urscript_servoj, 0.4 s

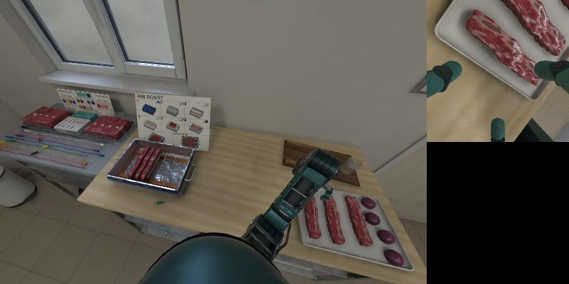R joints 47 32 110 10 -109 136, 376 -365 121, -20 -28 -94, -98 9 18, 90, tips 0 -53 152, 46 27 152, -46 27 153. Torso joints 604. Base. Head 0 47. Camera 110 0 699, 68 0 -73, 0 -100 0
servoj([0.8228, 0.5578, 1.9155, 0.1769, -1.9072, 2.3802])
rq_move(100)
set_thumb([0.000, -0.053, 0.152])
set_index([0.046, 0.027, 0.152])
set_middle([-0.046, 0.027, 0.153])
set_torso([0.604])
set_base([0.000, 0.000, 0.0000])
set_head([-0.0006, 0.8213])

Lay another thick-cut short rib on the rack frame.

servoj([1.0808, 0.6689, 1.6790, 0.3000, -1.7615, 2.8467])
rq_move(99)
